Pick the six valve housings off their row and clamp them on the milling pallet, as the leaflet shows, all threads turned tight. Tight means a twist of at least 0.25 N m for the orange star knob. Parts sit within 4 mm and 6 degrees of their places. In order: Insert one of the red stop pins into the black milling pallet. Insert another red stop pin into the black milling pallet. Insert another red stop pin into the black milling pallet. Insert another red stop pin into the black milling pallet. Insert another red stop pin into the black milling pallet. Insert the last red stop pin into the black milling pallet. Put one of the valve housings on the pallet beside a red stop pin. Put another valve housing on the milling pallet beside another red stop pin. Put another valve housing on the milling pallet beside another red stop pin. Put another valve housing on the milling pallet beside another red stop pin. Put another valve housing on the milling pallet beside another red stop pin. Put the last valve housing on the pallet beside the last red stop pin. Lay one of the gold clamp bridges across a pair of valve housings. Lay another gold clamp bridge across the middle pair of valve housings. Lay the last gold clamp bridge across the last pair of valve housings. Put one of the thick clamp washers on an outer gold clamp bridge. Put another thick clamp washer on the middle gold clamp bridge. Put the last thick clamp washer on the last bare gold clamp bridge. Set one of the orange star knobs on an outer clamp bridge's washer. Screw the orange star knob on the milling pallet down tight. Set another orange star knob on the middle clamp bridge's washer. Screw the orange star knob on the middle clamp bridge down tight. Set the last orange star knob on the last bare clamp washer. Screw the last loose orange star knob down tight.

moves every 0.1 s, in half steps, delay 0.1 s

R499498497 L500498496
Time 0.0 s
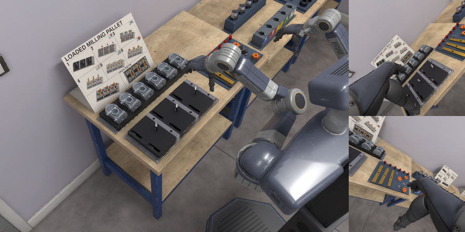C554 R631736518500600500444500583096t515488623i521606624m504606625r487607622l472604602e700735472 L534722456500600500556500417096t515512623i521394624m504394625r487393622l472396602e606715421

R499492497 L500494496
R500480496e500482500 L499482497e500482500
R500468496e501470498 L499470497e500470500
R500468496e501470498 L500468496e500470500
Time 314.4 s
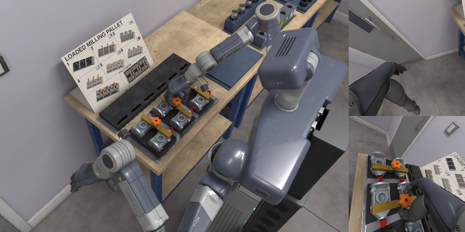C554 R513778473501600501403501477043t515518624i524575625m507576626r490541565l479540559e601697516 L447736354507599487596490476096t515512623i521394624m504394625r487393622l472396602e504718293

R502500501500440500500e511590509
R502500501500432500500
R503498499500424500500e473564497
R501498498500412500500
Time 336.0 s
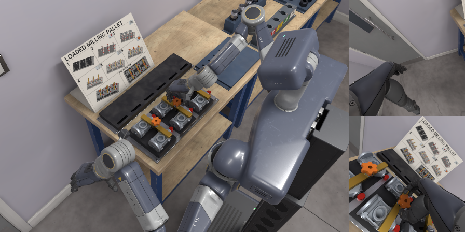C554 R512779473501600501409500542043t515518624i524575625m506576625r490540563l478539557e588698514 L447736354507599487596490476096t515512623i521394624m504394625r487393622l472396602e503718294

R502498501498434499500e542488503
R501498503499444502500r500500501e536508507
R501498503499450502500e529516508
R501498503499450502500
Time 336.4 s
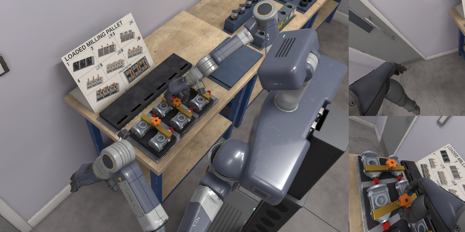C554 R513778473501600501400501493043t515518624i524575625m506576625r490540565l478539559e598695515 L447736354507599487596490476096t515512623i521394624m504394625r487393622l472396602e504718293

R500500500499448502500e515530506
R500498500500448500500
R503498499500448500500
R503498499500442500500
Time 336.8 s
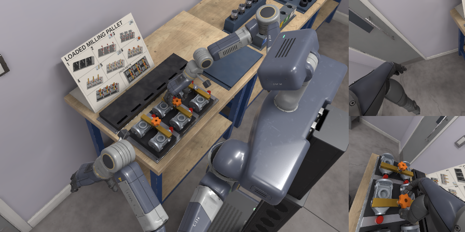C554 R512778473500600501410501456043t515518624i524575625m506576625r490540565l478539559e602701516 L447736354507599487596490476096t515512623i521394624m504394625r487393622l472396602e503718293

R504500500500426500500
R503500499500412500500e452560495
R501500498500404500500
R501500498500400500500e414522482
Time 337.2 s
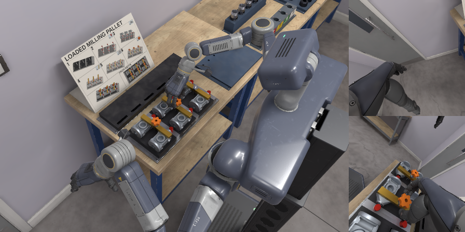C554 R513778473500600501445500416043t515518624i524575625m506576625r490540565l478539559e598716516 L447736354507599487596490476096t515512623i521394624m504394625r487393622l472396602e503718294

R503500499500400500500
R502498501500400500500e402496469
R502500501503400499500
R502500501503406499500e409482458
